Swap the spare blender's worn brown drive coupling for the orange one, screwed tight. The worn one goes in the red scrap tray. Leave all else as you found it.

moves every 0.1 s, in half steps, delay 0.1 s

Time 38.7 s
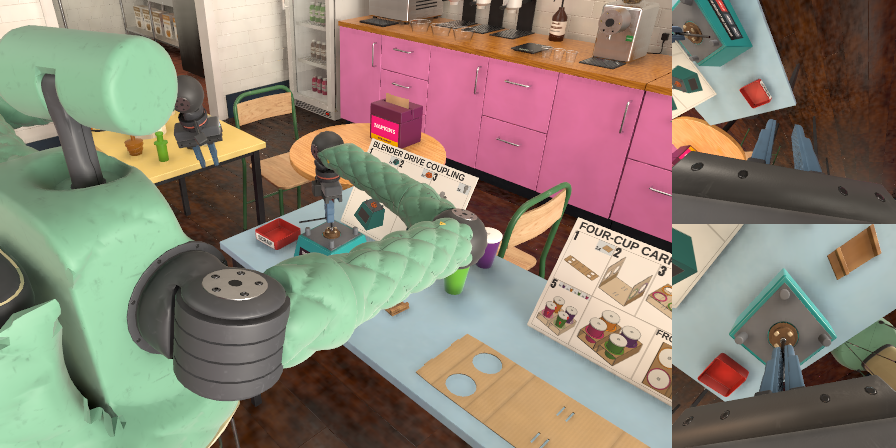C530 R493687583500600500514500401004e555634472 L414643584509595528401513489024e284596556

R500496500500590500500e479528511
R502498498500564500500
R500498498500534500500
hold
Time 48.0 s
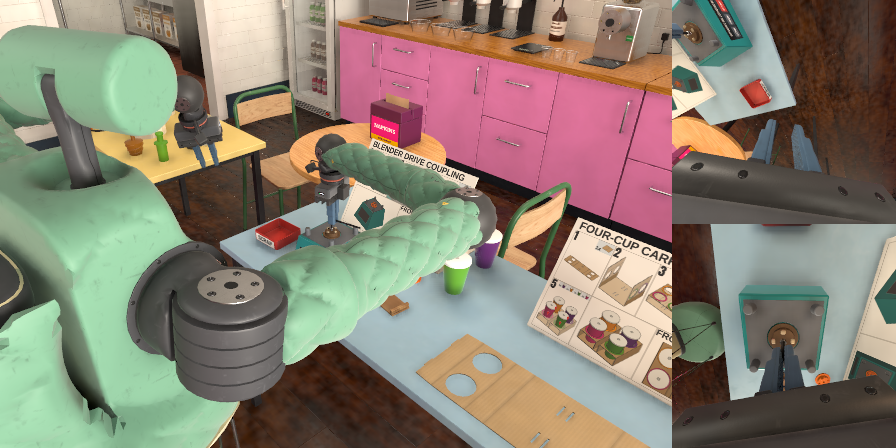C530 R495688583500600500544500590004e558622472 L414643584509595529401513489024e284596556

R500500502500382500500
R500500502500384500500
R498500502500386500500
R496500502500384500500
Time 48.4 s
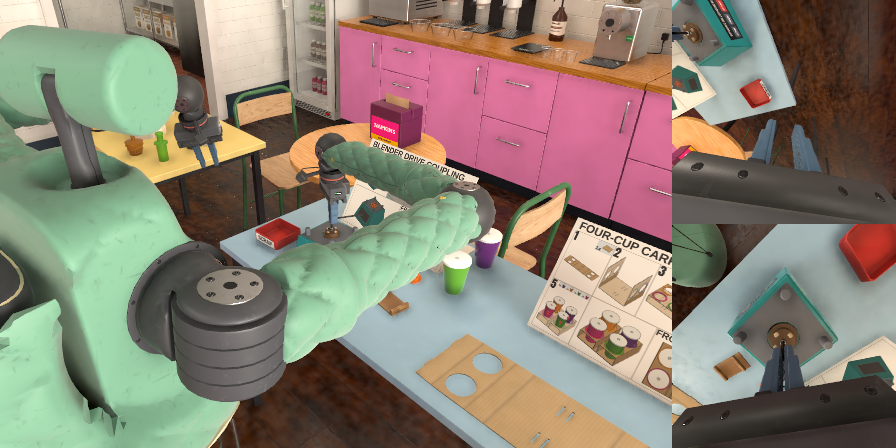C530 R495688584500600500462500593004e557620473 L414643584509595528401513489024e284596556

R496500502500386500500
R496500500500386500500
R496498498500386500500
R496498498500396500500
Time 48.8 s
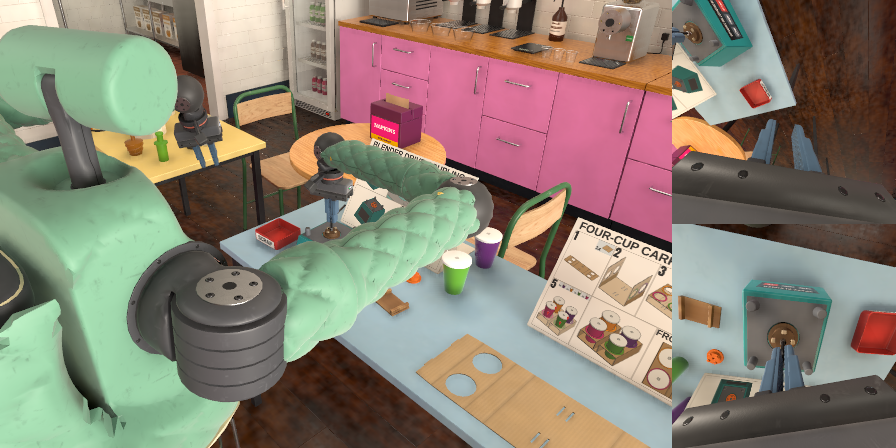C530 R494688584501600500406501535004e556617474 L414643584509595529401513489024e284596556

R496498498500410500500
R496492498500446500500
R498486496500484500500
R500484496500530500500
